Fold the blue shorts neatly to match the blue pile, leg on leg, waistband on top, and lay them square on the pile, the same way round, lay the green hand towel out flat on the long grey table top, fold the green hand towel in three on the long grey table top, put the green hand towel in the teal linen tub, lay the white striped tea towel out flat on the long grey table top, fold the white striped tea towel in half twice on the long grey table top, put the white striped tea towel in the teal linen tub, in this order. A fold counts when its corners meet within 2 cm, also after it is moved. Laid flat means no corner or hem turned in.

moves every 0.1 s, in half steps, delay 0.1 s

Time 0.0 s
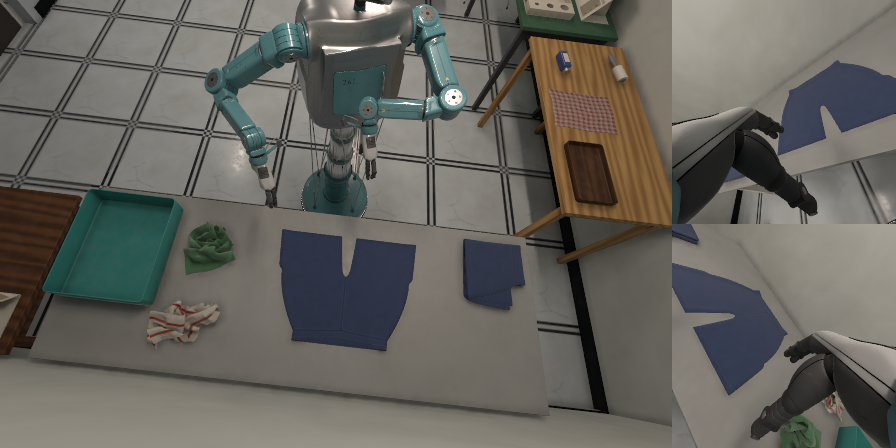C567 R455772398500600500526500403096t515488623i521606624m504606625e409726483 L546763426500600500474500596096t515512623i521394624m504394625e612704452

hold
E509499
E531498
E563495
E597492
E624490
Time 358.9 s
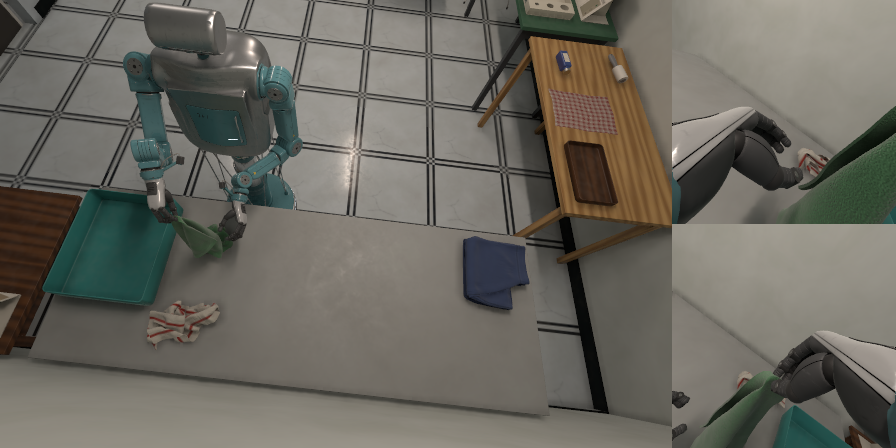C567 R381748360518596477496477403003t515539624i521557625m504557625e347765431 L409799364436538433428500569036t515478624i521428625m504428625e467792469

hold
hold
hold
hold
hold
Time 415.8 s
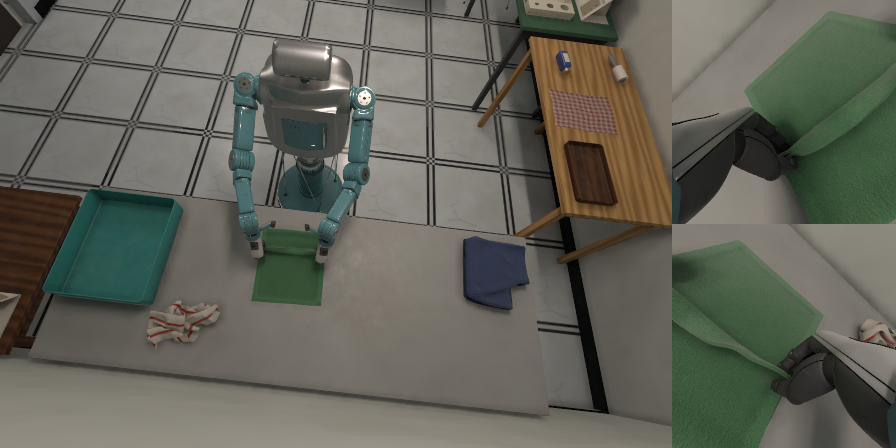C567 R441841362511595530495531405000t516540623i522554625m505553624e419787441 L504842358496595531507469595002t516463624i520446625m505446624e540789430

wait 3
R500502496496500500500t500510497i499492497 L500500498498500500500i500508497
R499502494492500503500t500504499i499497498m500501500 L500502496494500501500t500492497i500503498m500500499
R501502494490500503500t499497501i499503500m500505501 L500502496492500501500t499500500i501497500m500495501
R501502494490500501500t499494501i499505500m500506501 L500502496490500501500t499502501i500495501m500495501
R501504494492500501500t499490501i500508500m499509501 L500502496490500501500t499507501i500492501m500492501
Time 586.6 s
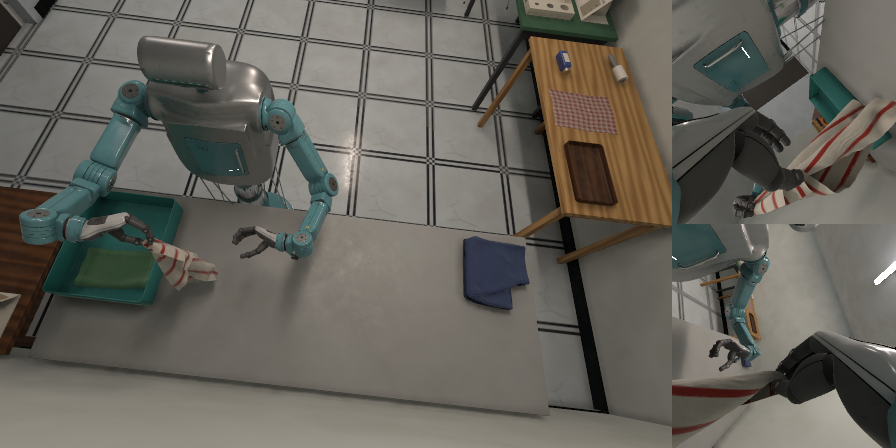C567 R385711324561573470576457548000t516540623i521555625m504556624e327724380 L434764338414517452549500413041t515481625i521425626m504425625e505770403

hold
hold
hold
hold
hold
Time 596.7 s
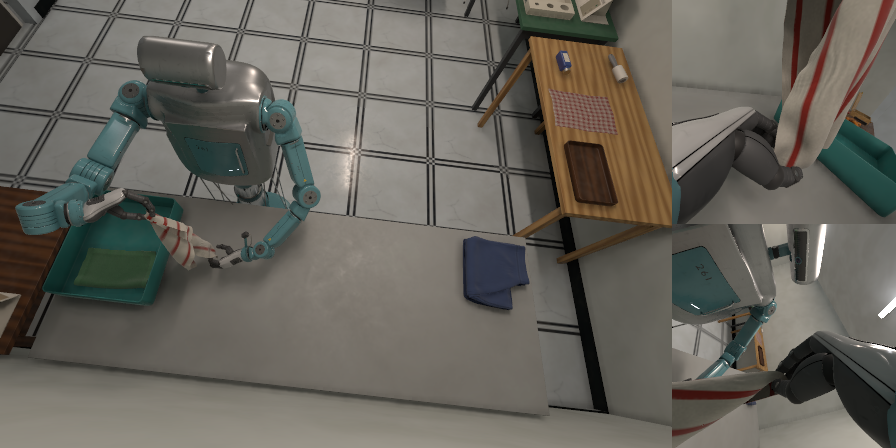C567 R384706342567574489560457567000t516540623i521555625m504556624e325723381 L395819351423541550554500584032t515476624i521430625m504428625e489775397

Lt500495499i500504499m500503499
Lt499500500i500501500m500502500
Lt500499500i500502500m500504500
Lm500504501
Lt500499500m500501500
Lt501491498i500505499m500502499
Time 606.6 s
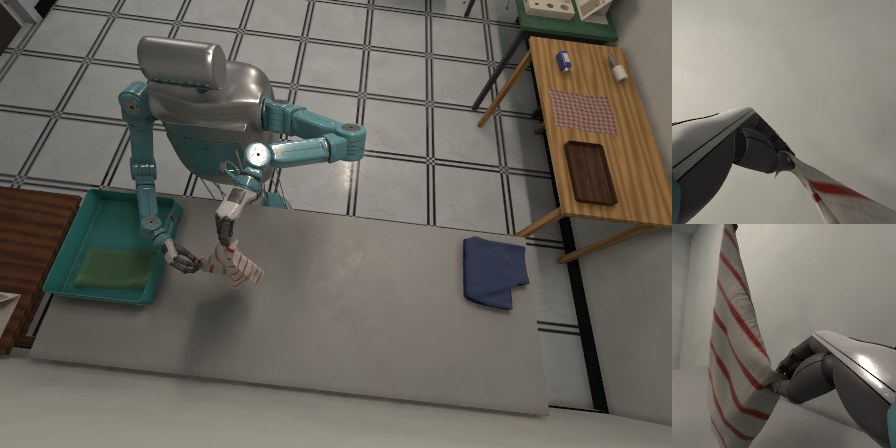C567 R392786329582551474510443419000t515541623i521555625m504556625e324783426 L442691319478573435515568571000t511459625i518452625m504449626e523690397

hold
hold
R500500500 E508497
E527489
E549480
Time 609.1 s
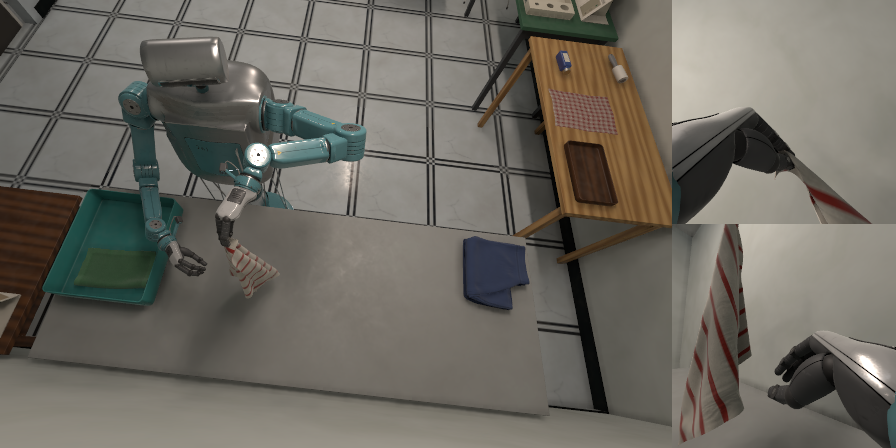C567 R396788327582551474510443419018t515530625i521563625m504563625e327784425 L442691319477573435515568571000t511459625i518452625m504449626e523690397

R493524493509504493500t500494500i500506500m500506500
R489528490512506490500t500498500i500502500m500502500
R485534490512508490500t500493500i500507500m500507500
R485532490512508490500t500498500i500502500m500501500
R487528492511506492500t500494500i500506500m500506500
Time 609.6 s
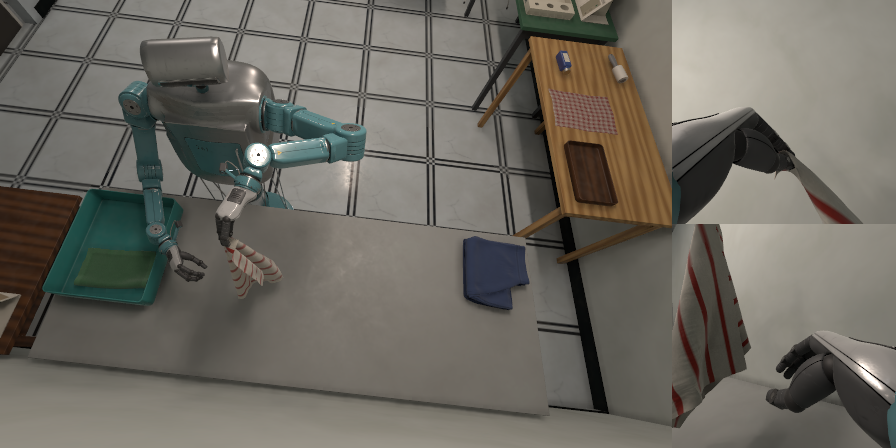C567 R394795325584547475502449414031t515524625i521570625m504570625e330785425 L442691319477573435515568571000t511459625i518452625m504449626e523690397

R491520495509504493500t500494500i500506500m500506500
R494510497t500494500
hold
hold
hold
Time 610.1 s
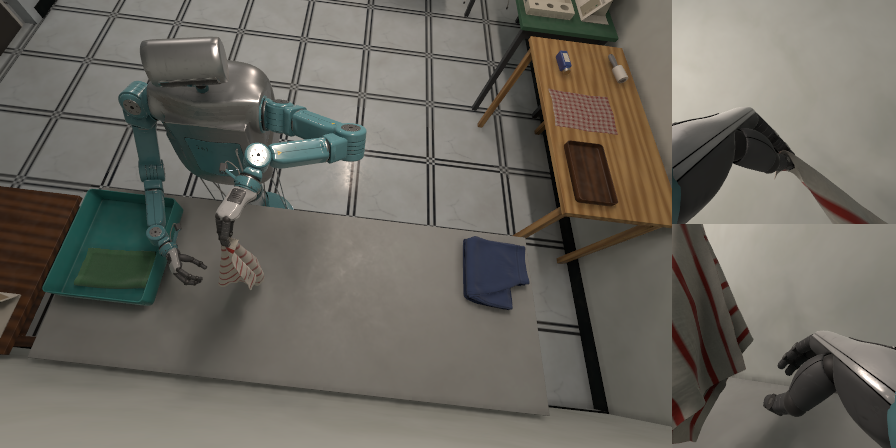C567 R392799324586545475498454411044t515517624i521576625m504577625e332785426 L442691319477573435515568571000t511459625i518452625m504449626e523690397

hold
hold
hold
hold
hold
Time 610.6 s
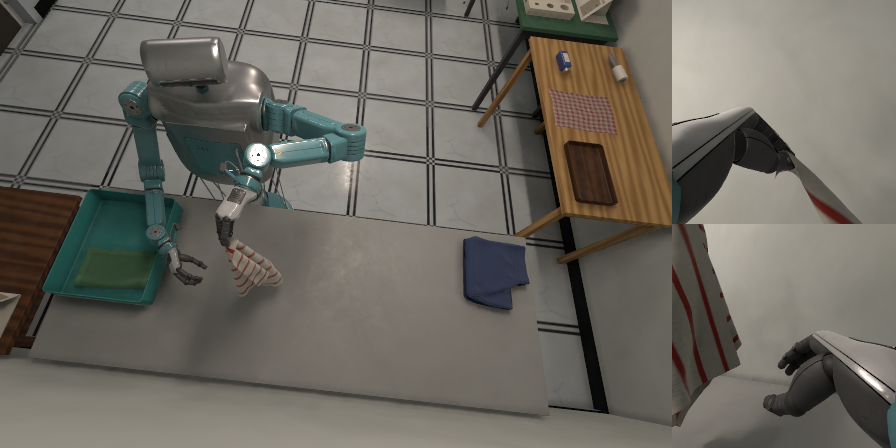C567 R392799324586545475498454411045t515517624i521576625m504577625e332785426 L442691319477573435515568571000t511459625i518452625m504449626e523690397

hold
hold
hold
hold
hold
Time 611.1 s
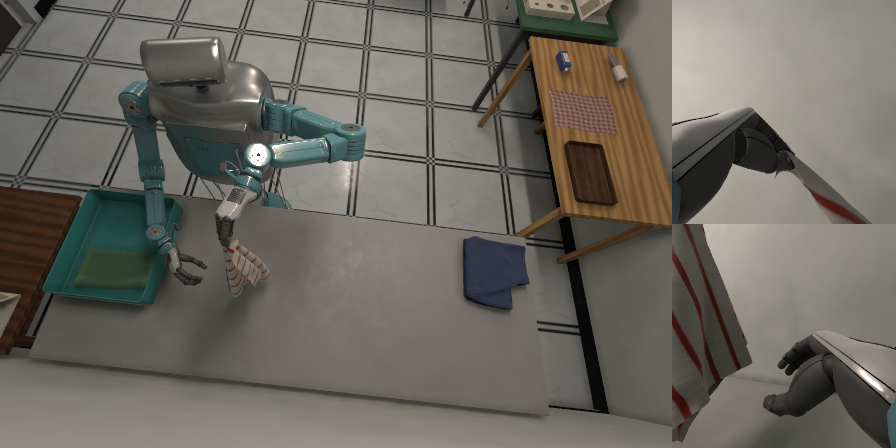C567 R392799324586545475498454411045t515517624i521576625m504577625e332785426 L442691319477573435515568571000t511459625i518452625m504449626e523690397

hold
hold
hold
hold
hold
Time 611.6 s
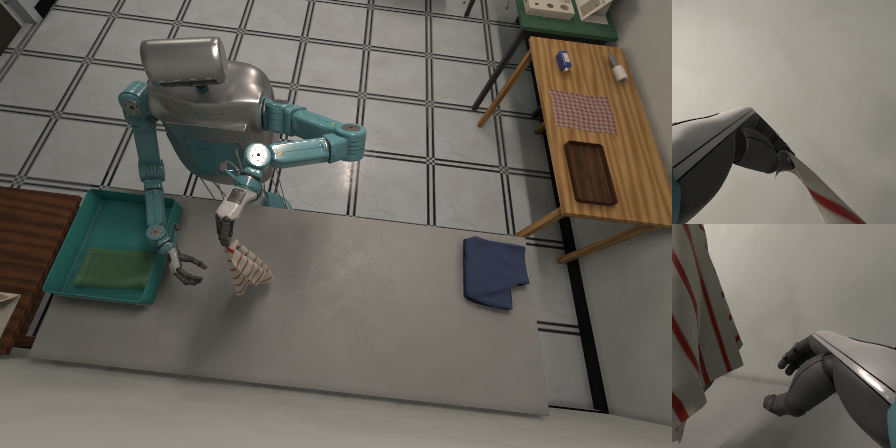C567 R392799324586545475498454411045t515517624i521576625m504577625e332785426 L442691319477573435515568571000t511459625i518452625m504449626e523690397

hold
hold
hold
hold
hold
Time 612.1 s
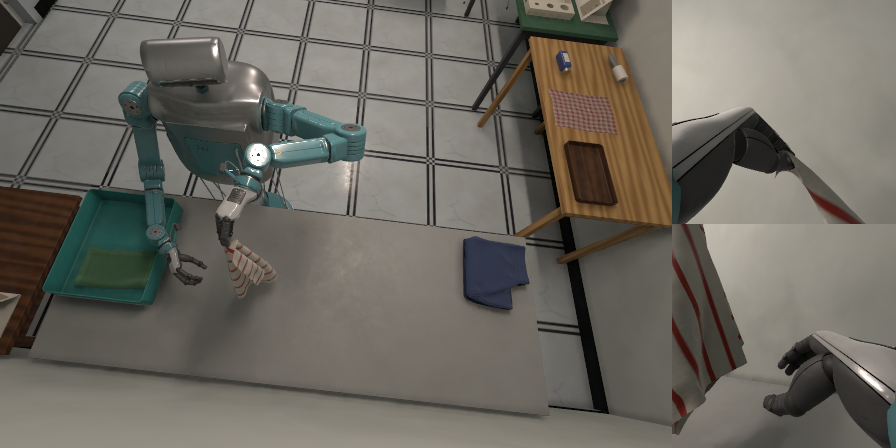C567 R392799324586545475498454411045t515517624i521576625m504577625e332785426 L442691319477573435515568571000t511459625i518452625m504449626e523690397

hold
hold
hold
hold
hold
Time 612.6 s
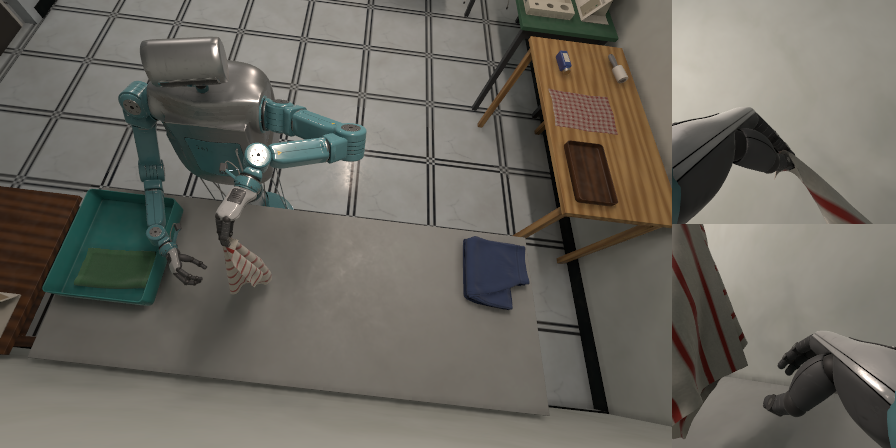C567 R392799324586545475498454411045t515517624i521576625m504577625e332785426 L442691319477573435515568571000t511459625i518452625m504449626e523690397

hold
hold
hold
hold
hold
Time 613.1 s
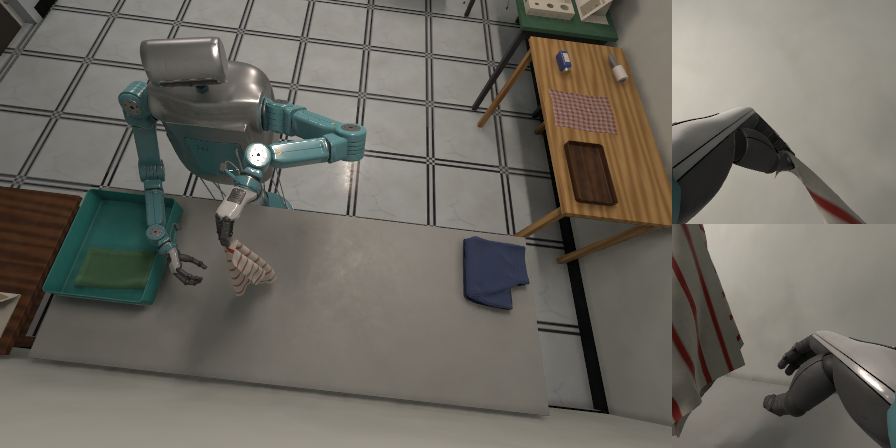C567 R392799324586545475498454411045t515517624i521576625m504577625e332785426 L442691319477573435515568571000t511459625i518452625m504449626e523690397

hold
hold
hold
hold
hold
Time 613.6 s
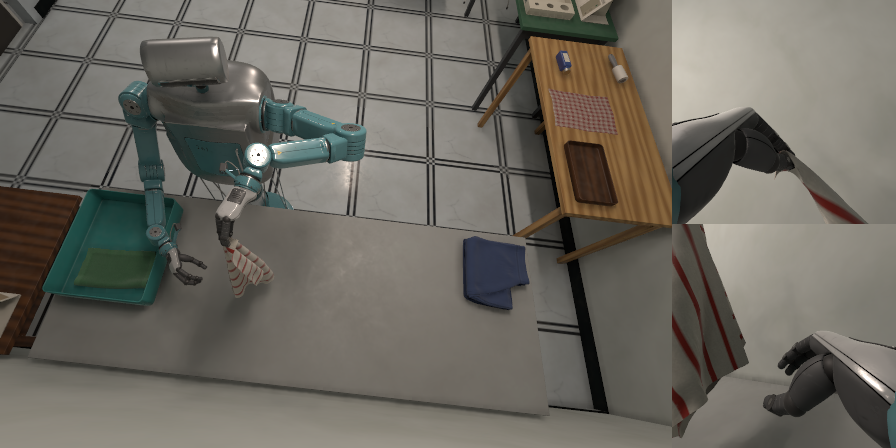C567 R392799324586545475498454411045t515517624i521576625m504577625e332785426 L442691319477573435515568571000t511459625i518452625m504449626e523690397

hold
hold
hold
hold
hold
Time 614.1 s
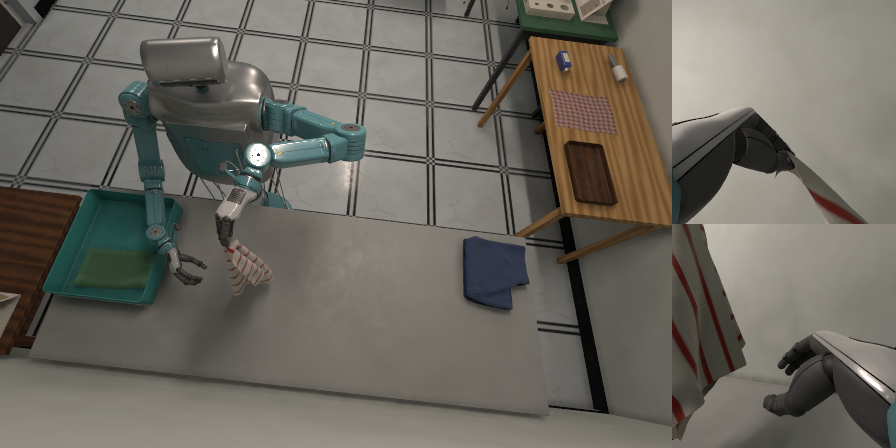C567 R392799324586545475498454411045t515517624i521576625m504577625e332785426 L442691319477573435515568571000t511459625i518452625m504449626e523690397

hold
hold
hold
hold
hold
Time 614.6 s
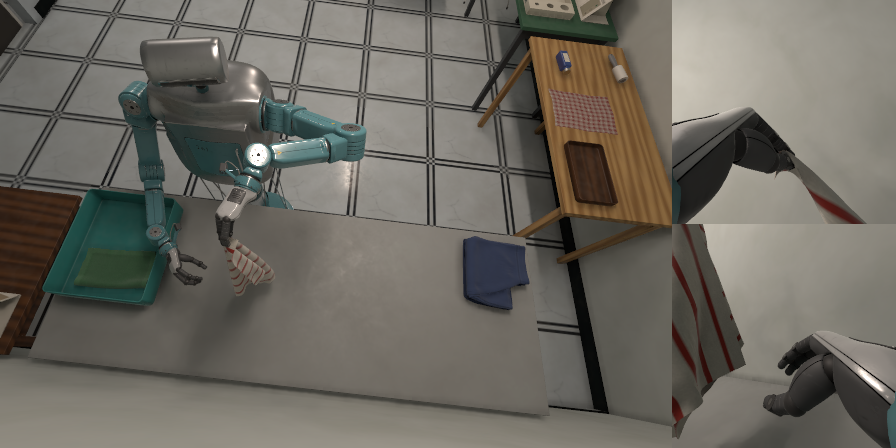C567 R392799324586545475498454411045t515517624i521576625m504577625e332785426 L442691319477573435515568571000t511459625i518452625m504449626e523690397

hold
hold
hold
hold
hold
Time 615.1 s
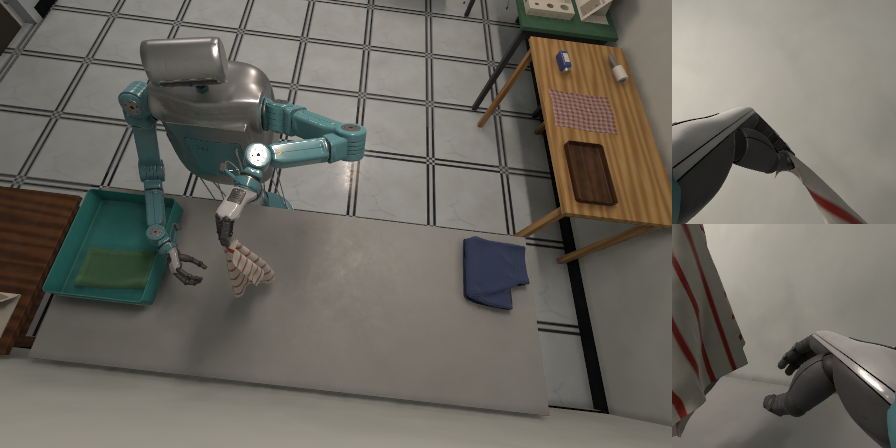C567 R392799324586545475498454411045t515517624i521576625m504577625e332785426 L442691319477573435515568571000t511459625i518452625m504449626e523690397

hold
hold
hold
hold
hold
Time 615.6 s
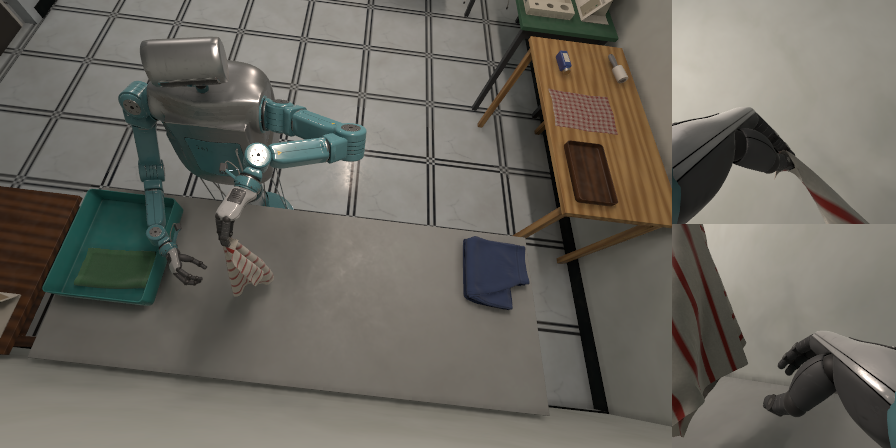C567 R392799324586545475498454411045t515517624i521576625m504577625e332785426 L442691319477573435515568571000t511459625i518452625m504449626e523690397

hold
hold
hold
hold
hold
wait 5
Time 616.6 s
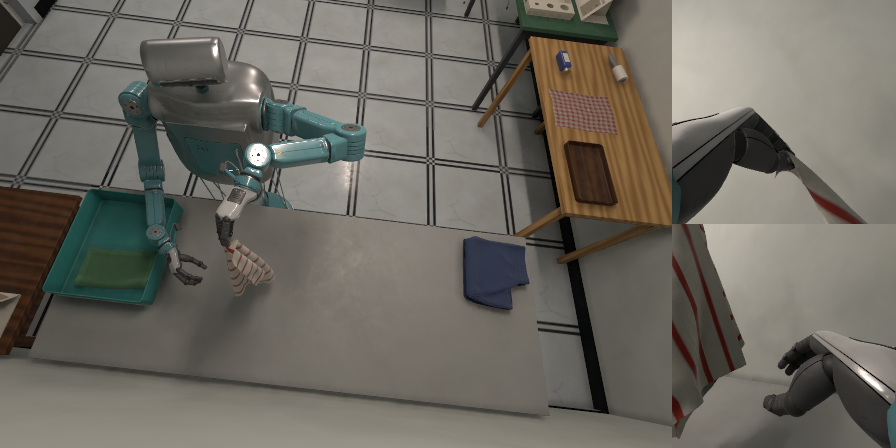C567 R392799324586545475498454411045t515517624i521576625m504577625e332785426 L442691319477573435515568571000t511459625i518452625m504449626e523690397

hold
hold
R502498498504500499500 L500500502502502500500
R502494498506498499500 L502500502502506498500
R504490499509498497500 L501498504502512498500
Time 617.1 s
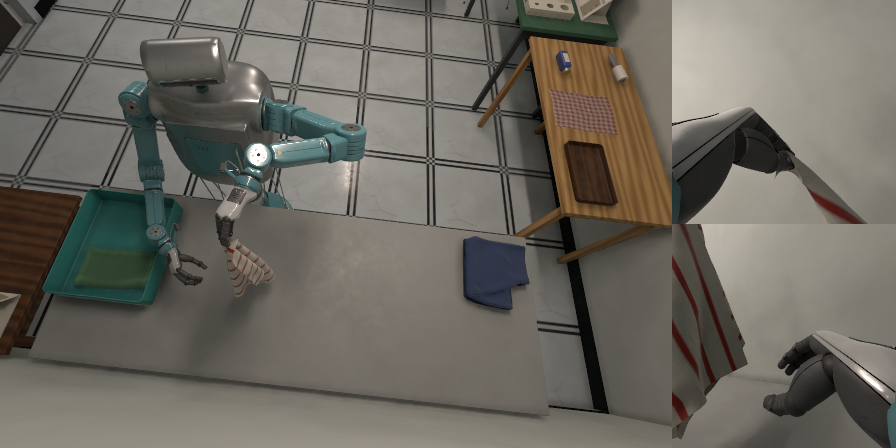C567 R392798324586545475498455411045t515517624i521576625m504577625e331785425 L442691319477573436515568572000t511459625i518452625m504449626e523690397

R506490499510496498500 L503498507502514498500
R506488499513496496500 L503498509502516500500
R506486499513496496500 L503498509502518500500
R507484497513496494500 L503500509502520498500
R508486499513494494500 L503500509502520498500
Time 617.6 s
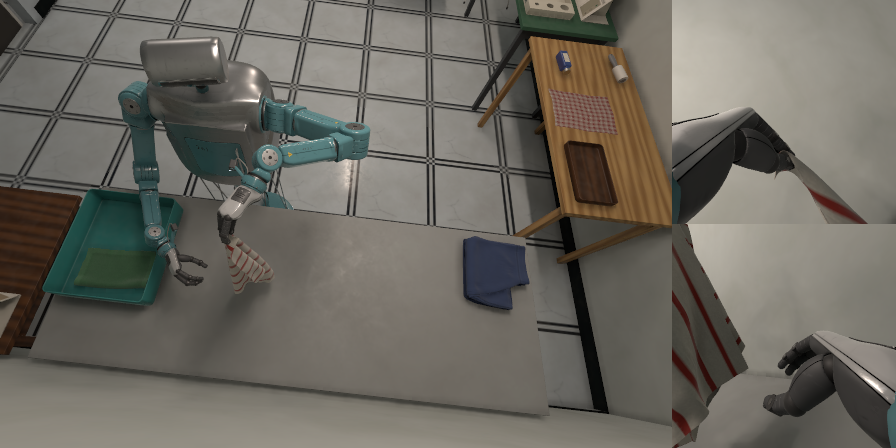C567 R394795324588544483500465406045t515517624i521576625m504577625e328783422 L443691321469575441527566570000t510459625i518452625m504449626e526692400

R506486499515494496500 L503500509502518500500
R506486499515496496500i500501500 L503500509502518500500
R507486497515496496500 L503500509502520500500
R508486499513496496500 L503500509500520500500
R508486499513494496500 L503500509500520500500
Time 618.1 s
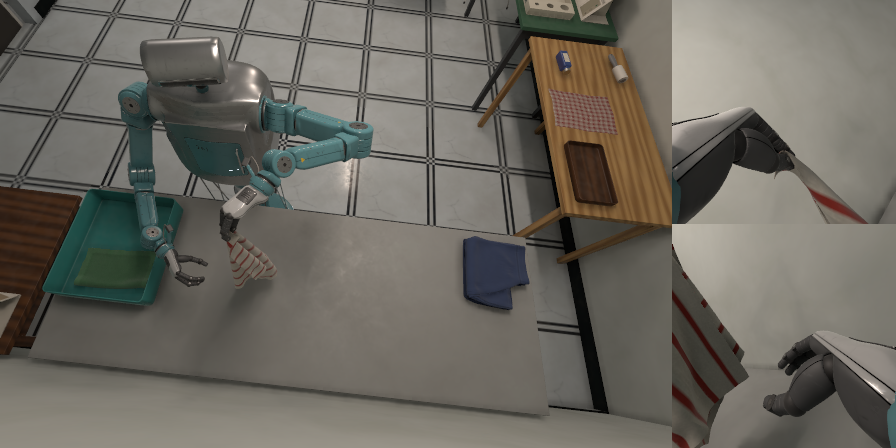C567 R396791324590542493503477403045t515517624i521577625m504577625e326780418 L443691324459576449539565565000t510459625i518452624m504449626e529695402

R508486499515494496500 L503500509500520500500e507504509
R507486497515496496500 L503498509500518502500
R507486497513496496500 L503498509500518502500
R506486499513494494500 L503500509498520502500
R508484499513494494500 L503500509498520502500
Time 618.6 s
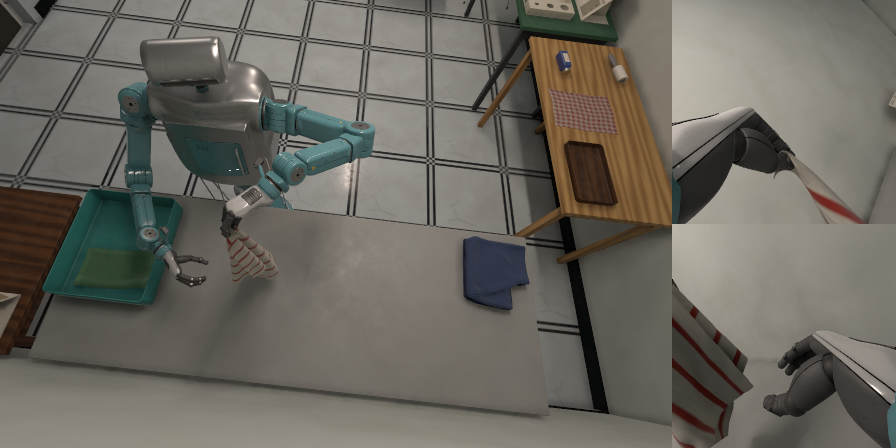C567 R398787324592539502507489401045t515517624i521577625m504577625e325778414 L443691327450575456549566557000t510459625i518452624m504449626e531697404

R506486499513496496500 L503502509498518502500
R506490499512496498500 L501502506498516502500
R504492499510496498500 L501500506498512502500
R504494499507498497500 L501498504500508502500
hold
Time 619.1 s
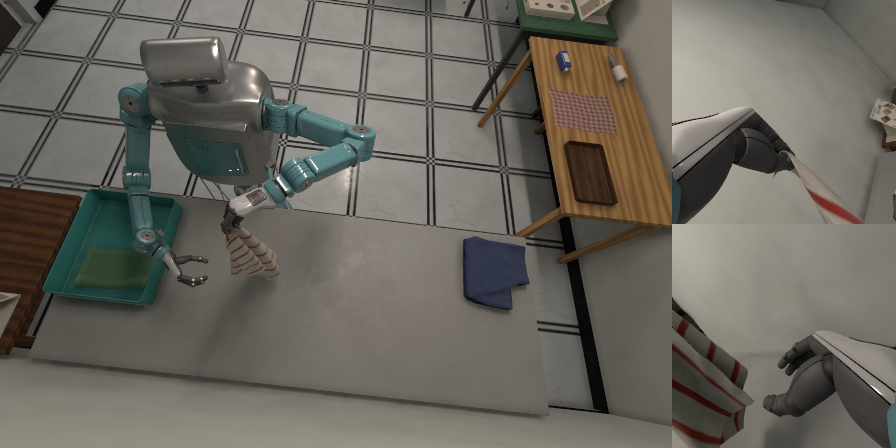C567 R399784324593535510511500401045t515517624i521577625m504577625e325775410 L444691329443573462555568549000t510459625i518453624m504449626e531701404

L500500502500502500500
R500498500
hold
hold
hold
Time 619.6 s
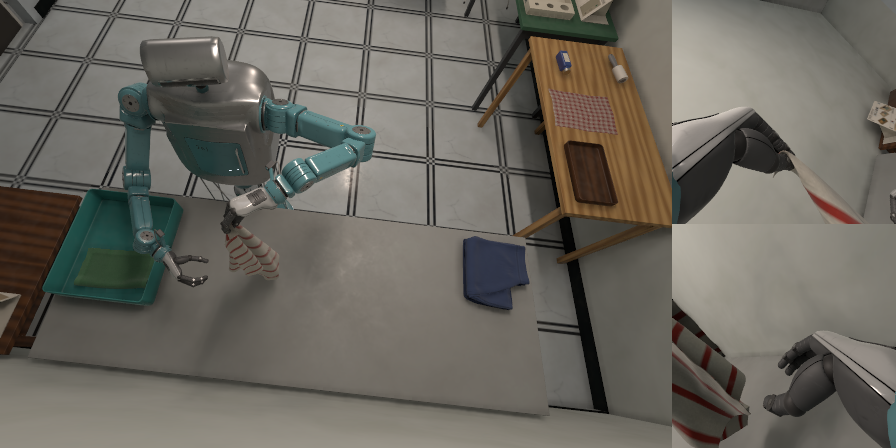C567 R400784324593534510510500401045t515517624i521577625m504577625e325775410 L443691329443573463556568548000t510459625i518453624m504449626e531701404

hold
hold
hold
hold
hold
hold
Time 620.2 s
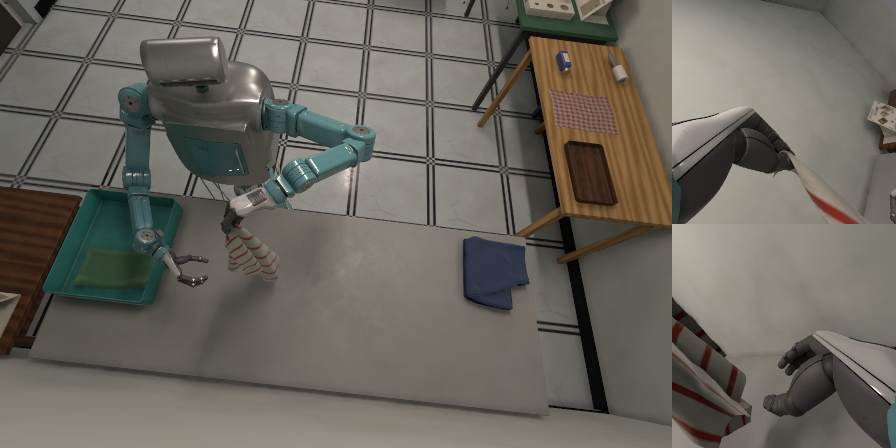C567 R400784324593534510510500401045t515517624i521577625m504577625e325775410 L443691329443573463556568548000t510459625i518453624m504449626e531701404

hold
hold
hold
hold
hold
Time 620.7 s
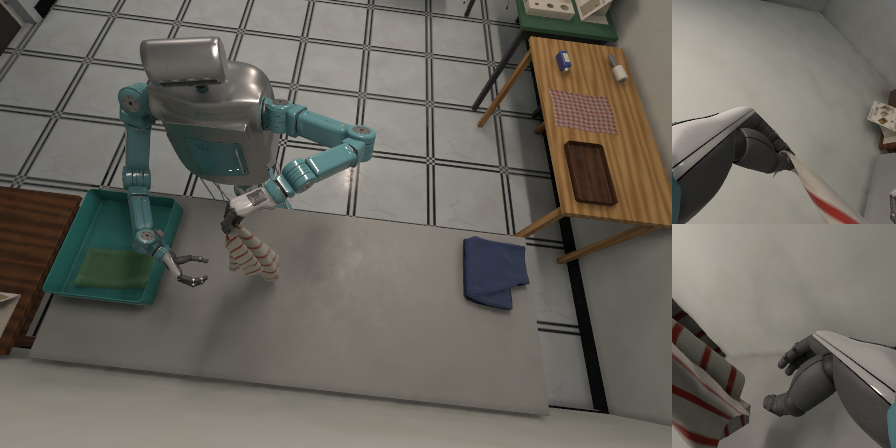C567 R400784324593534510510500401045t515517624i521577625m504577625e325775410 L443691329443573463556568548000t510459625i518453624m504449626e531701404

hold
hold
hold
hold
hold
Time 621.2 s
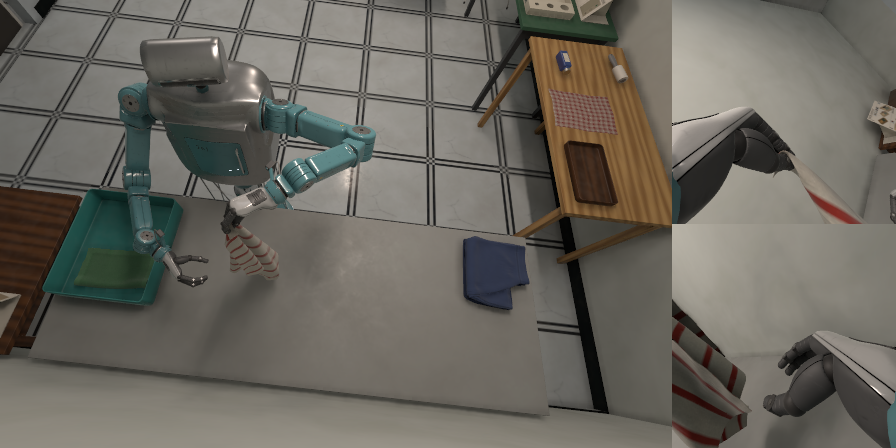C567 R400784324593534510510500401045t515517624i521577625m504577625e325775410 L443691329443573463556568548000t510459625i518453624m504449626e531701404

hold
hold
hold
hold
hold
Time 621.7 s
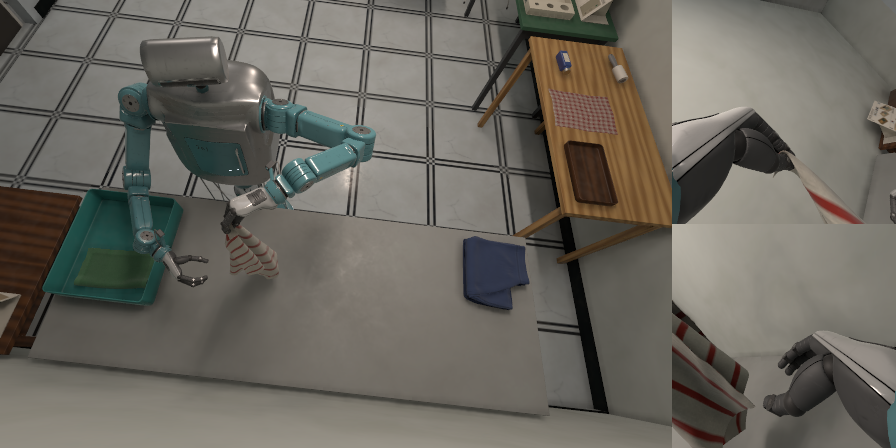C567 R400784324593534510510500401045t515517624i521577625m504577625e325775410 L443691329443573463556568548000t510459625i518453624m504449626e531701404

hold
hold
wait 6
R506504499500498500500
R514508498500496498500i500499500
R520512499500496498500
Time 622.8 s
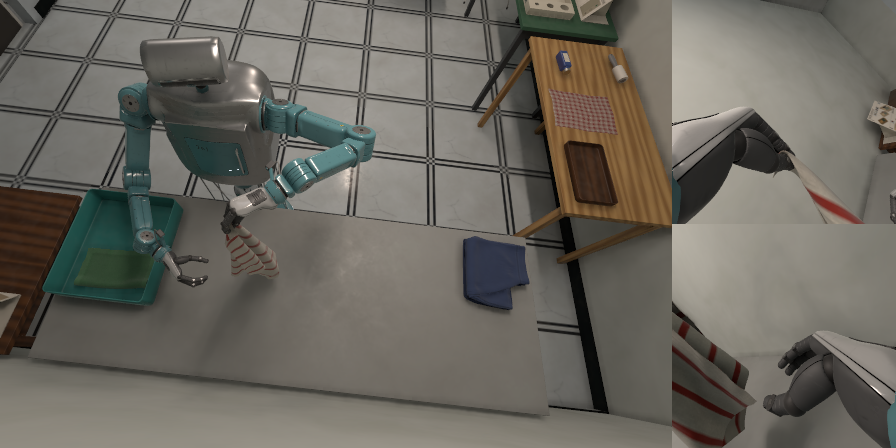C567 R400784324593534510511500401045t515517624i521577625m504577625e326775410 L443691329443573463556568548000t510459625i518453624m504449626e531701404

R524514500500496498500t500501500m500499500
R529518498500494498500
R533518499500494498500i500499500
R535518499500496498500
R536516502500496498500
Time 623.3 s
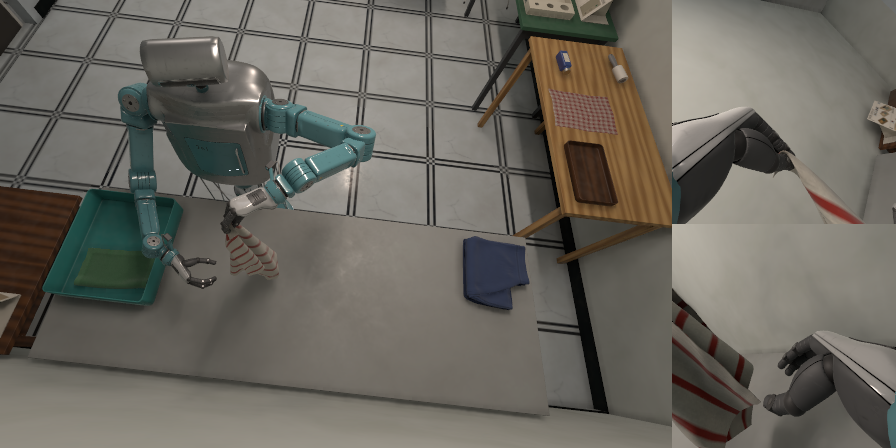C567 R407788323593532515516500401044t515517625i521576625m504576625e332775408 L443691329443573463556568548000t510459625i518453624m504449626e531701404

R536514502500496498500t500505500i500497500m500498500
R536514504t500502500i500498500
R534512503t500505499i500496499m500498499
R536512504t500501500i500498500m500498500
R536512504t500503500i500498500
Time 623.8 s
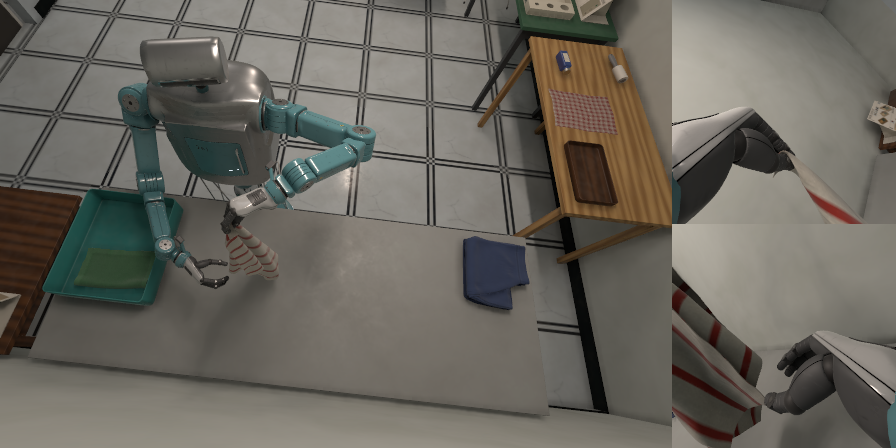C567 R415791324593531517518500402039t515520625i521574625m504574625e339776406 L443691329443573463556568548000t510459625i518453624m504449626e531701404

R538510506t500501500e517500497
R533508507t500503500i500498500
R529506507t500507499i500495499m500497499
R523504506t500501500i500499500m500499500
R517502505t500498500m500498500
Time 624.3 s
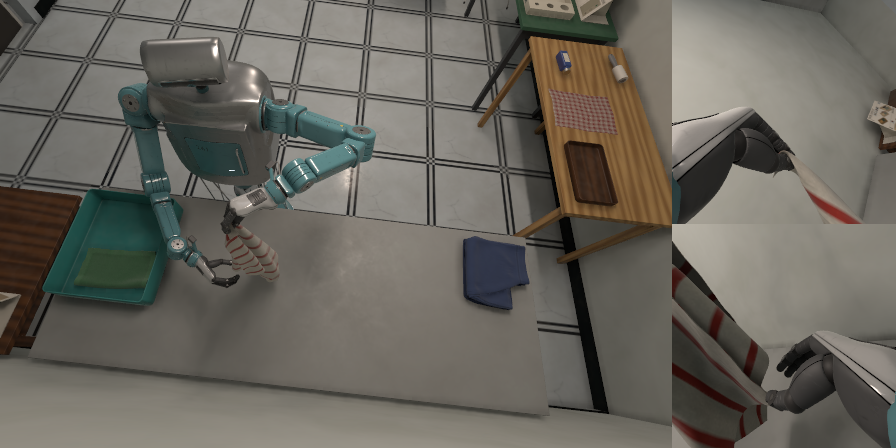C567 R425794325593531517518500402031t515525624i521570625m504572625e344776406 L443691329443573463556568548000t510459625i518453624m504449626e531701404

R510502504
hold
hold
hold
hold
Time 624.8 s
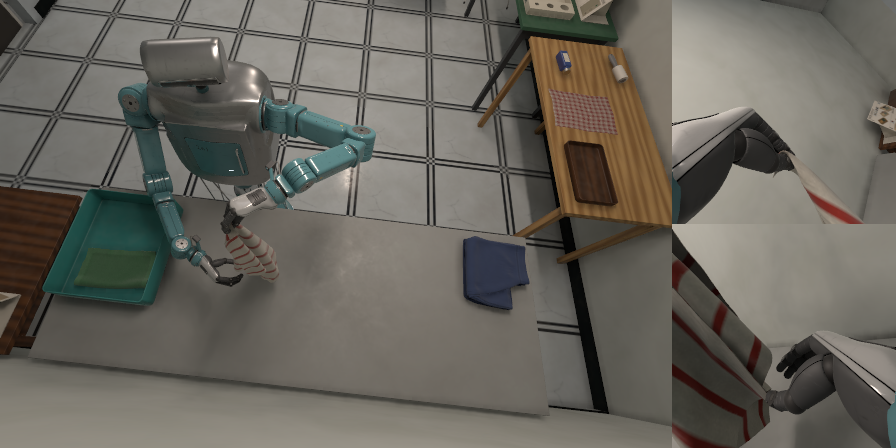C567 R428795326593531517518500402032t515523624i521570625m504570625e346776406 L443691329443573463556568548000t510459625i518453624m504449626e531701404

hold
hold
hold
hold
hold
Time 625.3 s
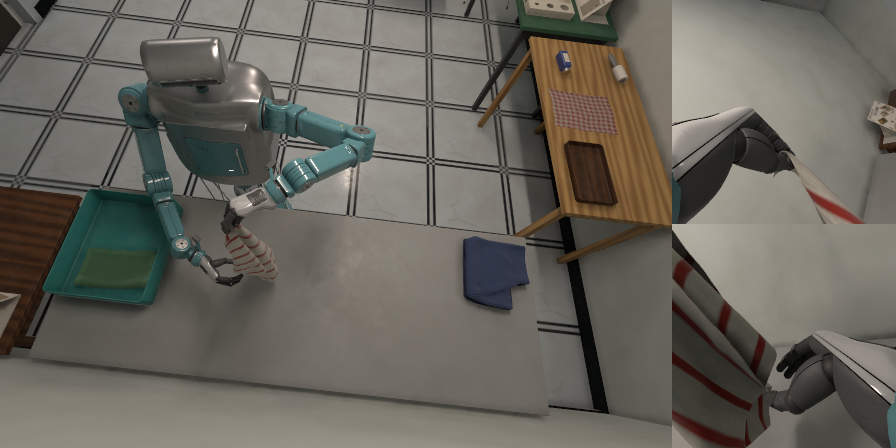C567 R428795326593531517518500402032t515523624i521570625m504570625e346776406 L443691329443573463556568548000t510459625i518453624m504449626e531701404

hold
hold
hold
hold
hold
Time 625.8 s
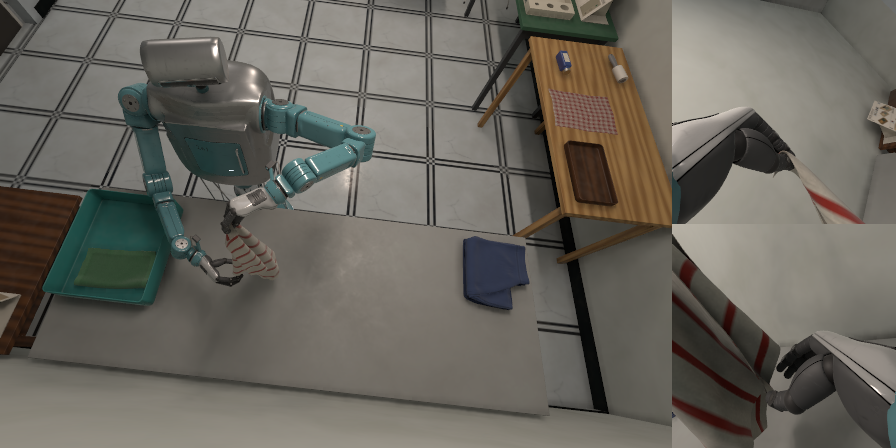C567 R428795326593531517518500402032t515523624i521570625m504570625e346776406 L443691329443573463556568548000t510459625i518453624m504449626e531701404

hold
hold
hold
hold
hold
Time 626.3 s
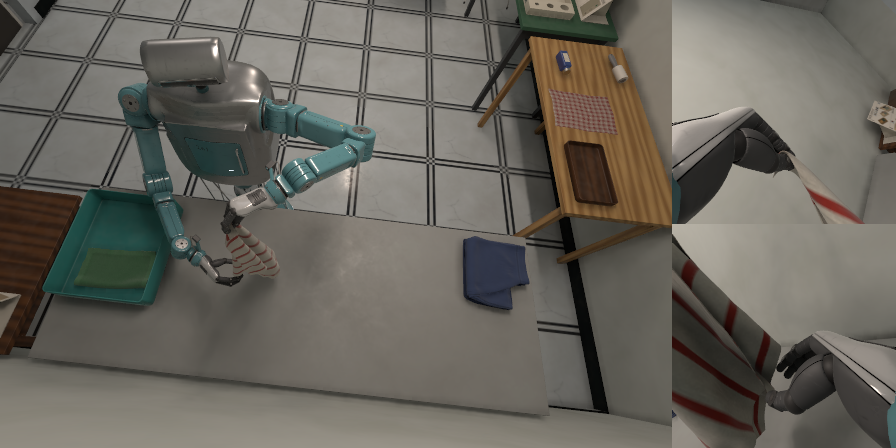C567 R428795326593531517518500402032t515523624i521570625m504570625e346776406 L443691329443573463556568548000t510459625i518453624m504449626e531701404

hold
hold
hold
hold
hold
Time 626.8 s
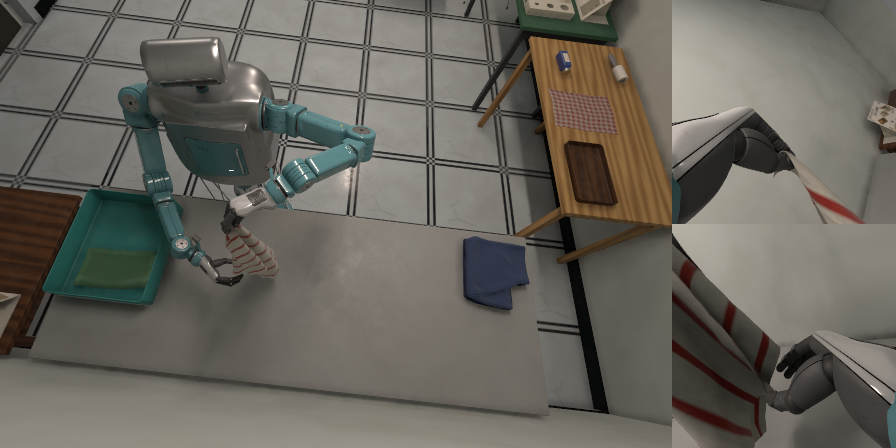C567 R428795326593531517518500402032t515523624i521570625m504570625e346776406 L443691329443573463556568548000t510459625i518453624m504449626e531701404

hold
hold
hold
hold
hold
hold
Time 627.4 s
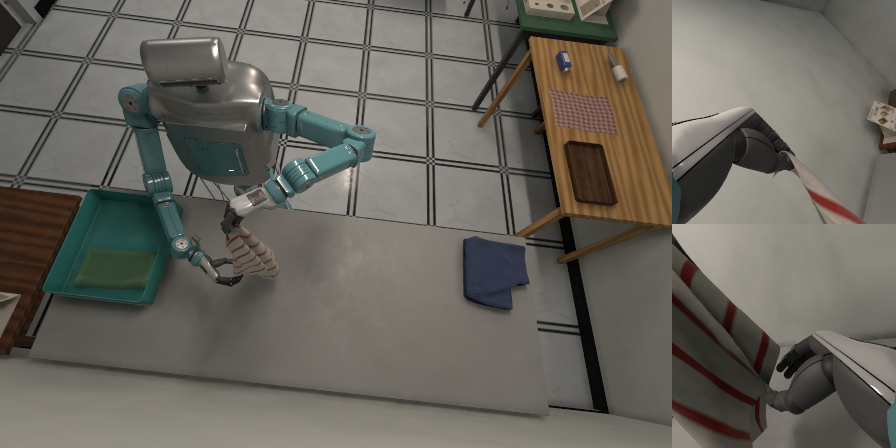C567 R428795326593531517518500402032t515523624i521570625m504570625e346776406 L443691329443573463556568548000t510459625i518453624m504449626e531701404

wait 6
R496498499t500499500i500501500m500501500
R490496498t500497500i500503500m500503500
R484496500
R482494499t500497500i500503500m500503500
R480494499t500497500i500503500m500503500
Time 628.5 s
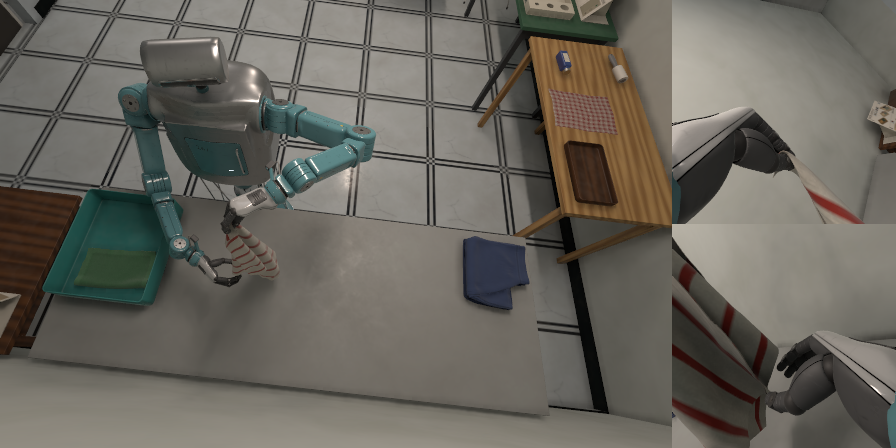C567 R426794326593531517518500402035t515522624i521572625m504572625e344776406 L444691329443573463556568548000t510459625i518453624m504449626e531701404

R478492499i500503500
R476492500t500496500i500504500m500504500
R476492500t500497500
R476494500t500496500i500503500m500504500
R480494499i500502500
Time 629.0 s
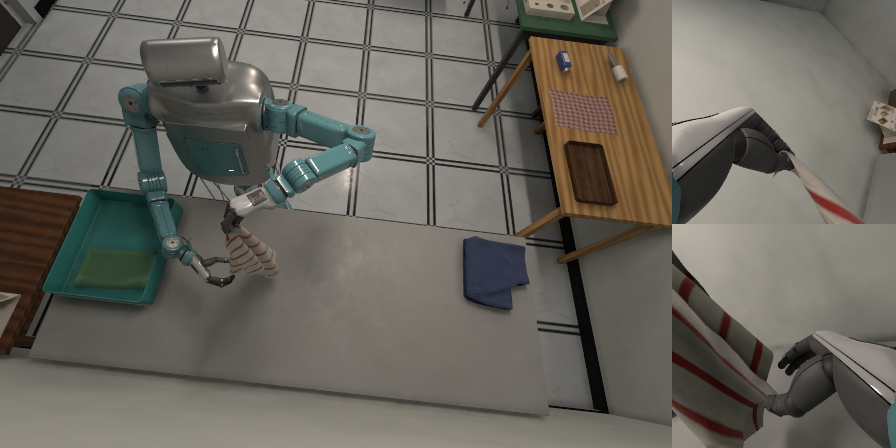C567 R420792326593531517518500402046t515517624i521577625m504577625e340776407 L443691329443573463556568548000t510459625i518453624m504449626e531701404

R484496500i500502500
R488496500i500502500
hold
hold
hold
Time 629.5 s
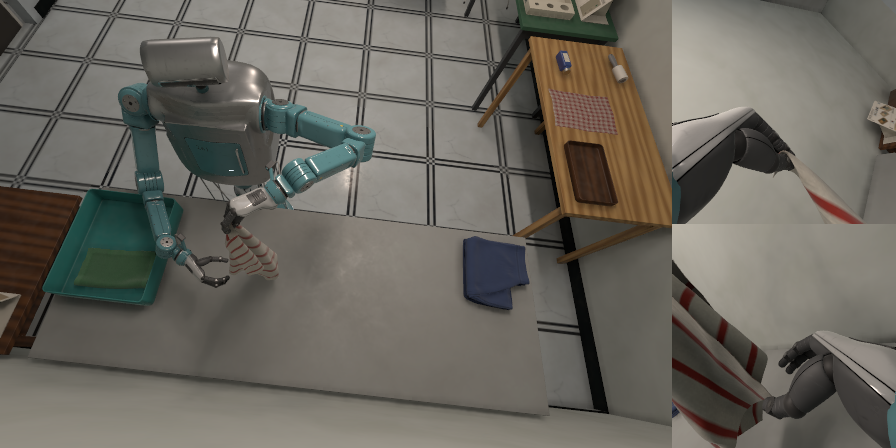C567 R416791326593531517518500402051t515514624i521580625m504580625e337776407 L443691329443573463556568548000t510459625i518453624m504449626e531701404

hold
hold
hold
hold
hold
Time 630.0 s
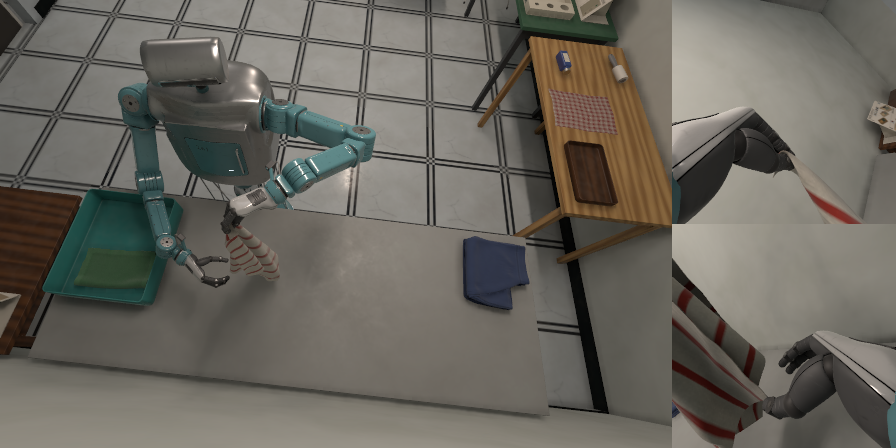C567 R416791326593531517518500402051t515514624i521580625m504580625e337776407 L443691329443573463556568548000t510459625i518453624m504449626e531701404

hold
hold
hold
hold
hold
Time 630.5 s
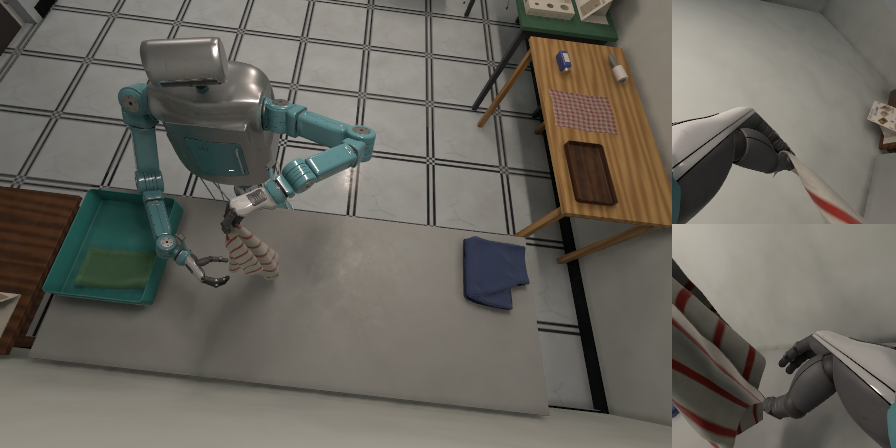C567 R416791326593531517518500402051t515514624i521580625m504580625e337776407 L443691329443573463556568548000t510459625i518453624m504449626e531701404

hold
hold
hold
hold
hold
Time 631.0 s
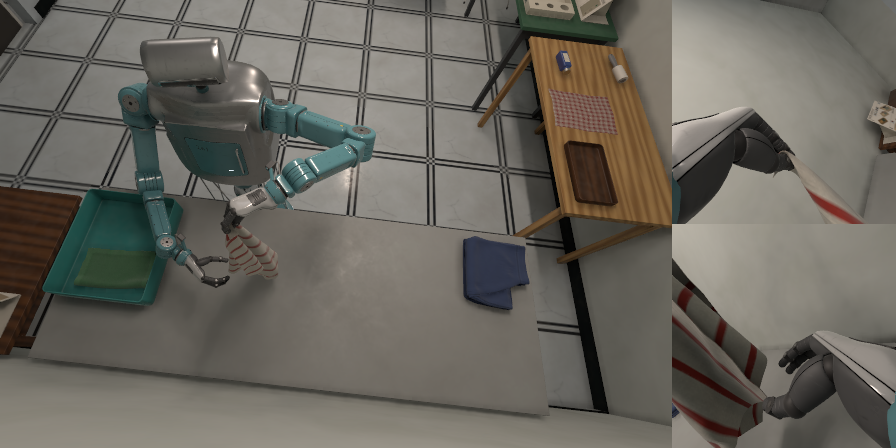C567 R416791326593531517518500402051t515514624i521580625m504580625e337776407 L443691329443573463556568548000t510459625i518453624m504449626e531701404

hold
hold
hold
hold
hold
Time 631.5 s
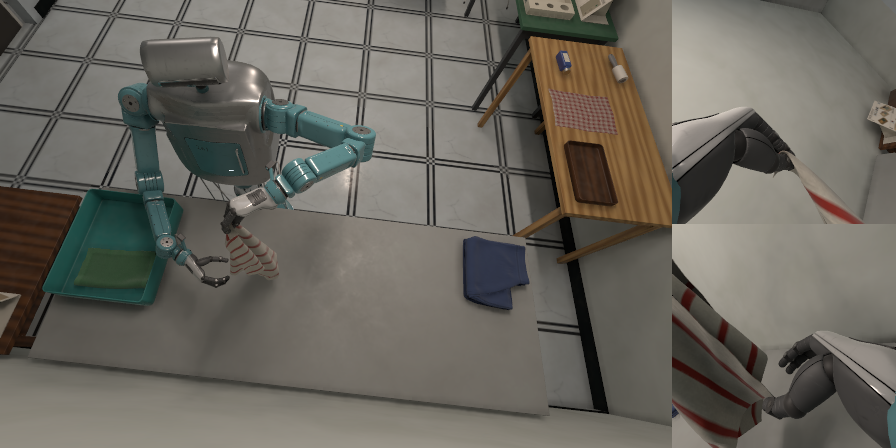C567 R416791326593531517518500402051t515514624i521580625m504580625e337776407 L443691329443573463556568548000t510459625i518453624m504449626e531701404

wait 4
R504500501500500498500t501499500m500501500
R508502501500502498500t501498500i500501500
R512506504500504498500
R516506504500504498500t500499500
R517506505500504498500
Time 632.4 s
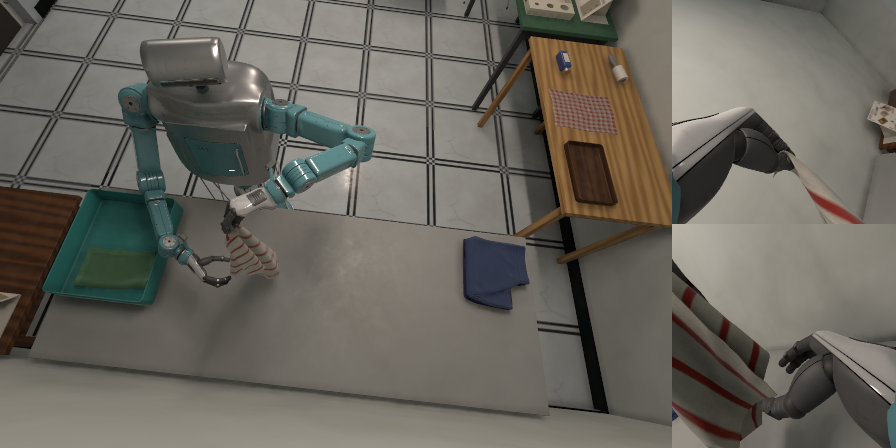C567 R418792326594530516516500401053t515513624i521581625m504580625e338777408 L443691329443573463556568548000t510459625i518453624m504449626e531701404

R519508505
R521508505
R522506503
R522506501
R522506501500502500500
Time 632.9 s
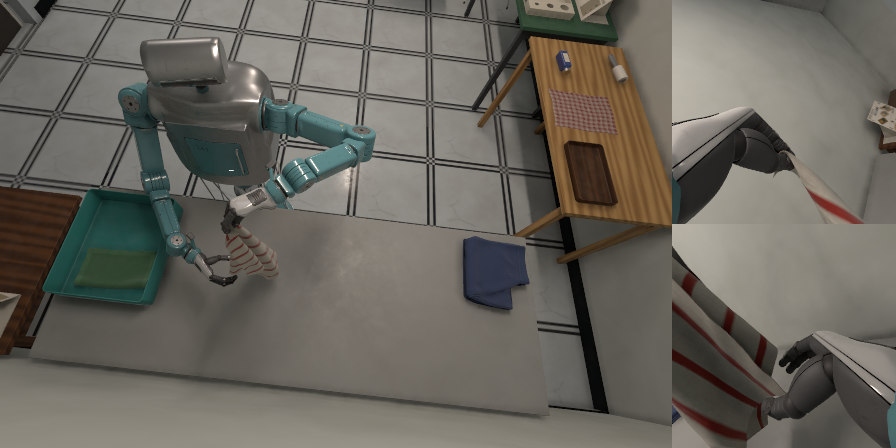C567 R423793327595529514515500401053t515513624i521581625m504581625e342778409 L443691329443573463556568548000t510459625i518453624m504449626e531701404

R520504501
R518504501t500501500i500499500
R514502500
R510502502
R506502501
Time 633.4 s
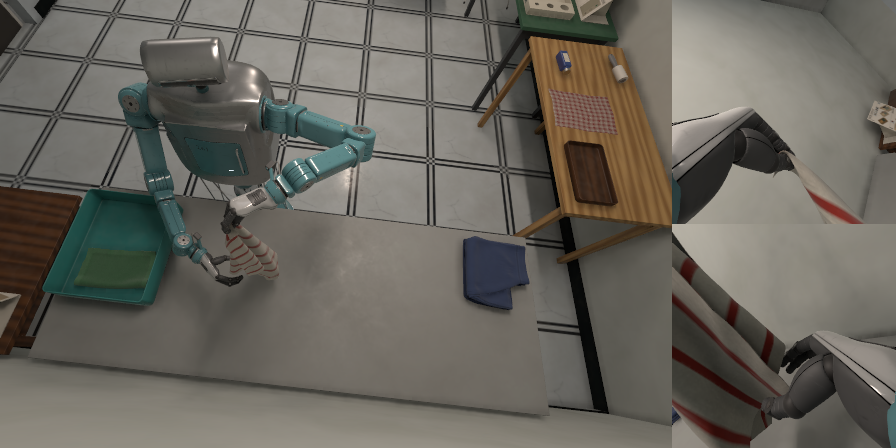C567 R428794327595529513514500401052t515513624i521580625m504581625e345778409 L443691329443573463556568548000t510459625i518453624m504449626e531701404

hold
hold
hold
R498502498t500502500i500499500m500499500
R496504497t500507500i500496500m501498500
R496504497t500505500i500495500m500495500
